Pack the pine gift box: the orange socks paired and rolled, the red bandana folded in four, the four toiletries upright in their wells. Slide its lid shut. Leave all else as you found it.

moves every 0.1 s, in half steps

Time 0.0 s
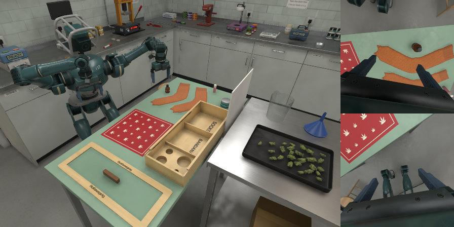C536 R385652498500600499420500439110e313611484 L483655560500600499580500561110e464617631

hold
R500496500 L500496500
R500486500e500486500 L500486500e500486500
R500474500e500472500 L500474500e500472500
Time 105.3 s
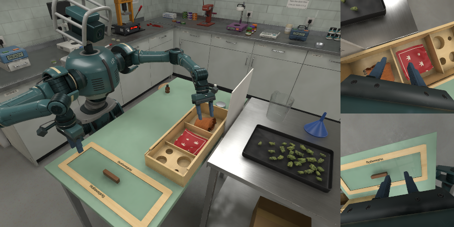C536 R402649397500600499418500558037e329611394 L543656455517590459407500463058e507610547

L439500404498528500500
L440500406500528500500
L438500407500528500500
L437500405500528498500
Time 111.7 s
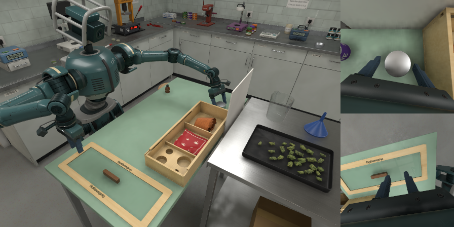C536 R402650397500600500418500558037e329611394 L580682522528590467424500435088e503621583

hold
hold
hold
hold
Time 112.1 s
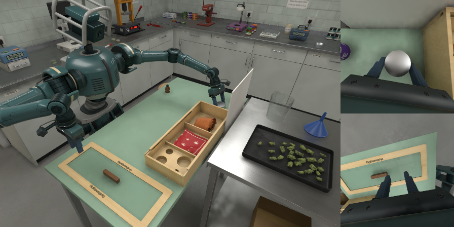C536 R402650397500600500418500558037e329611394 L580682522529590466424500435064e503621583

hold
hold
hold
L502482500
L502462500
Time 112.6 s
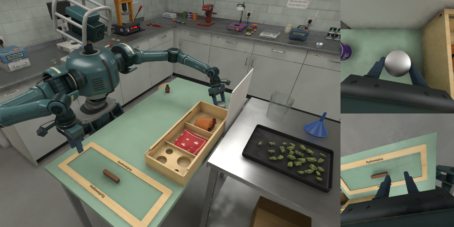C536 R402650397500600500418500558037e329611394 L580679522528590467424500435063e503621583

L500438500
L498424500
L500416498
L500420498
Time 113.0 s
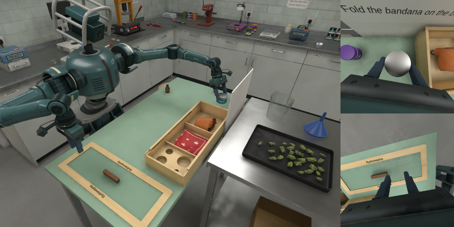C536 R402649397500600500418500558037e329611394 L580663522528590466424500435063e503616584

L502436500
L502456500
L500478500
hold
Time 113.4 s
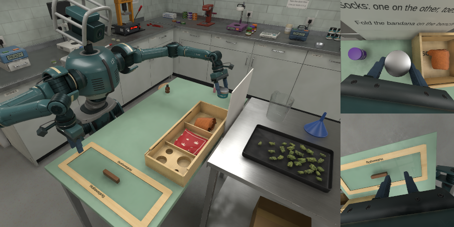C536 R402649397500600500418500558037e329611394 L580655522528590467424500435063e503612584

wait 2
B500498500
B500492500
L500498498 B500485500
B500482501
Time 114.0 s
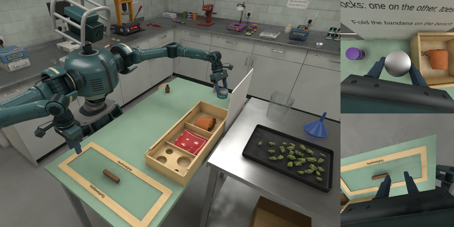C536 R401649394500600499418500558037e328611391 L578656520528590466424499435063e501612581

B500486501
hold
B500499500
B500500500
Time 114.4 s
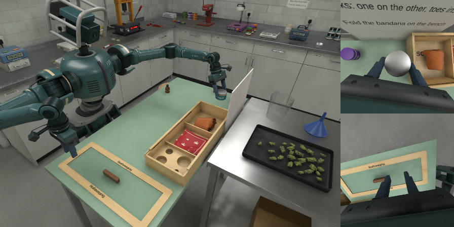C536 R399649391500600500418500557037e326611388 L576656517528590467424500435063e499612578

B500498500
B500496500
B500495500
B500495500
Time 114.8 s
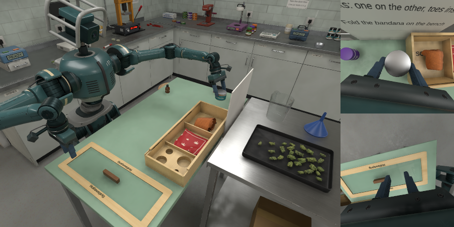C536 R398650390500600500418500557037e325611387 L575655516528590467424500435063e498612577

B500494500
B500493500
B499493500
B499492500
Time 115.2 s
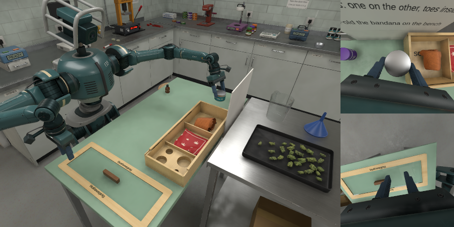C536 R396650387500600500418500557037e323611384 L573655513528590467424500435063e496612575

B500491500
B500491500
B500491500
B500490500
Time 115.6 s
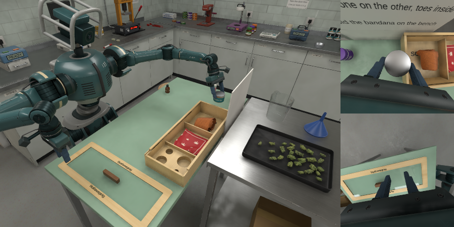C536 R394650384500600500418500557037e321611381 L571656510528590467424500435063e494612572

B500489500
B500489500
B500490501
B500490501
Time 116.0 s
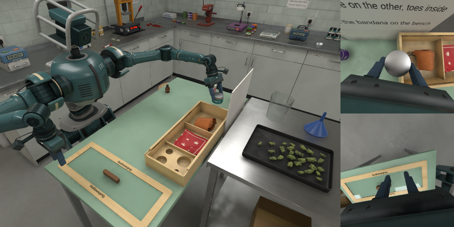C536 R391650380500600500418500557037e318611377 L568655507529590467424500435063e491612568

B500489500
B500489500
B500490500
B500490500
